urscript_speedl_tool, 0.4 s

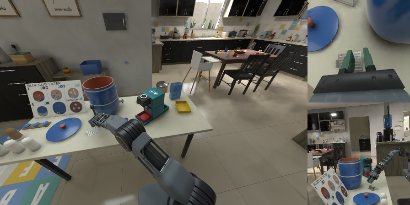R -447 599 535, -56 65 51, 68 1 73, 26. Base. Camera 666, 0 62 79, 100 0 0

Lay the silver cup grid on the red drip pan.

speedl(in_tool([-0.055, 0.001, 0.046, -0.02, 0.00, 0.01]), a=5)
rq_move(185)
set_base([0.000, 0.000, 0.000])
